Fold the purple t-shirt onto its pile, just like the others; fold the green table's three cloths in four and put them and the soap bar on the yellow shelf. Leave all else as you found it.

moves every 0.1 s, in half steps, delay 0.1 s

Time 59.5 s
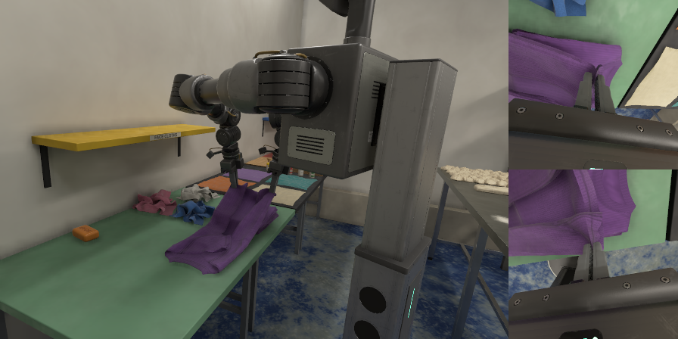C513 R521586526484599506536500593003e545486572 L485586539514597520535476591007e450497472

R505544533 L507544535
R503544532 L505544533504500500500
R503548530 L503544530
R501546528 L501546528
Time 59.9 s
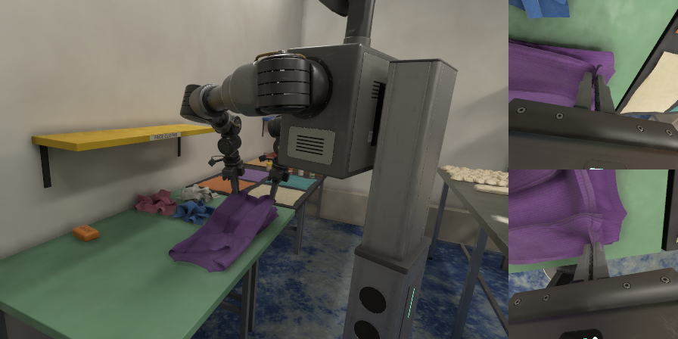C513 R522595533484598507536499593003e552494577 L486595546515596522534474590007e457504477

R500540518 L498538520
R499530510 L497528510
R498516502 L498514504
hold
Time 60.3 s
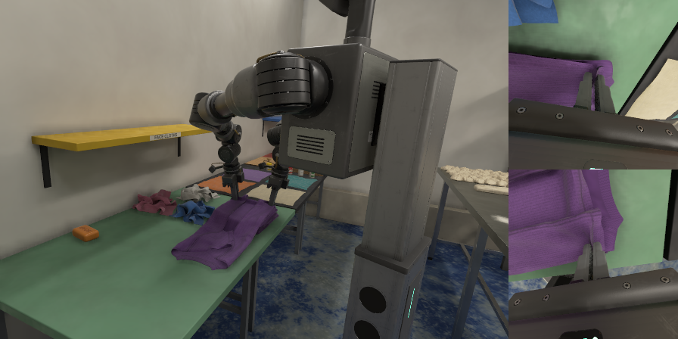C513 R522603537484598507536499593003e557502579 L485602550515596522535474590007e464510479

hold
hold
hold
R500500500500500500525 L500500500500500500521
